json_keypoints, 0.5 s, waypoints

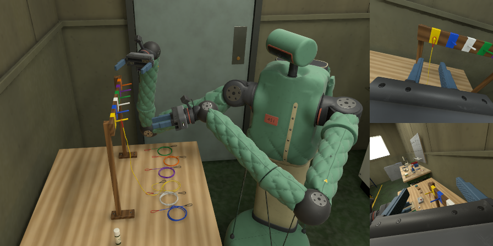R 501 -571 1371, 98 16 -7, 17 -99 0, 110. L 594 -395 1211, 57 -80 -18, -81 -58 0, 36. Camera 1506 249 1842, -76 -42 -49, -49 87 0
{"right": {"points": [383.2, -590.3, 1379.9, 490.6, -506.5, 1371.4, 512.0, -634.7, 1371.4]}, "left": {"points": [525.2, -298.3, 1232.2, 570.8, -410.9, 1211.2, 616.7, -378.1, 1211.1]}}

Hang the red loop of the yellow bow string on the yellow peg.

{"right": {"points": [384.0, -591.0, 1379.4, 491.3, -507.1, 1370.9, 512.7, -635.3, 1371.0]}, "left": {"points": [519.9, -292.4, 1233.8, 565.5, -405.0, 1212.7, 611.5, -372.3, 1212.7]}}
